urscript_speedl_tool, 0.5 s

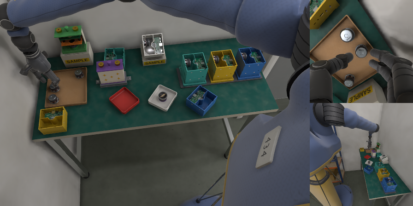R -498 907 681, 0 100 1, -82 -1 57, 40, tips 0 -32 176, 15 31 178, -15 31 178. Base. Camera 980, -1 85 52, 100 1 0

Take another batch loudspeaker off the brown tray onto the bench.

speedl(in_tool([-0.002, -0.001, 0.000, 0.00, 0.00, 0.00]), a=5)
rq_move(188)
set_thumb([0.000, 0.000, 0.000])
set_index([0.000, 0.000, 0.000])
set_middle([0.000, 0.000, 0.000])
set_base([0.000, 0.000, 0.000])
